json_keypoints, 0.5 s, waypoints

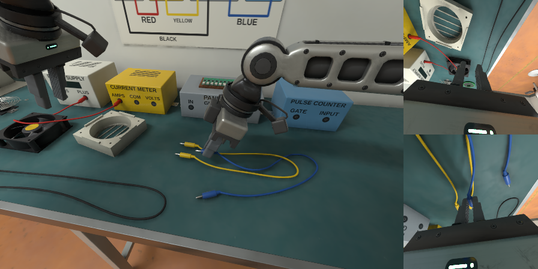R 407 20 46, 1 37 -93, -100 4 0, 11. L 391 319 168, 6 37 -93, -99 16 0, 24. Base. Head 6 39. Camera 125 9 317, 77 8 -63, 10 -99 0
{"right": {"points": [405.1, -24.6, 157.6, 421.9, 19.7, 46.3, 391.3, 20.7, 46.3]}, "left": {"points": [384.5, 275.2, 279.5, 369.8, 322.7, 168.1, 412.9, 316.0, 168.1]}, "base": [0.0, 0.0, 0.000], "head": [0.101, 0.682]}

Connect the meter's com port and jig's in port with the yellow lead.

{"right": {"points": [412.7, -24.2, 130.7, 429.8, 18.3, 19.4, 409.6, 21.3, 19.3]}, "left": {"points": [384.6, 275.2, 279.6, 369.9, 322.7, 168.2, 413.0, 315.9, 168.2]}, "base": [-0.1, 0.0, 0.000]}
